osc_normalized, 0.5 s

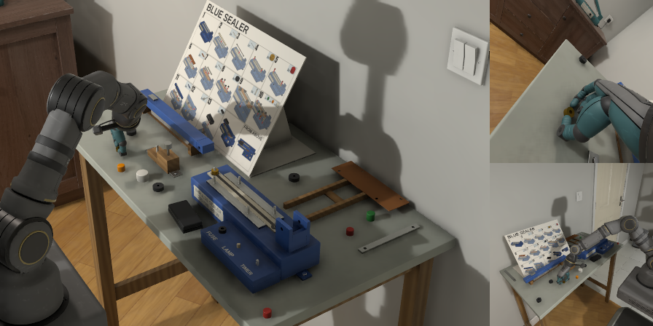R 429 380 -2, 0 0 -100, 21 98 0, 10, tips 14 23 90, 15 55 92, 6 36 62. Base. Camera -208 -1176 1018, 45 71 -54, 84 -54 0

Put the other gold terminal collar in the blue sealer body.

[0.000, 0.000, 0.000, 0.000, 0.000, 0.000, 0.88, -0.001, 0.000, -0.005, -0.001, -0.025, -0.006, 0.000, 0.000, 0.000, 0.000, 0.000, 0.000]
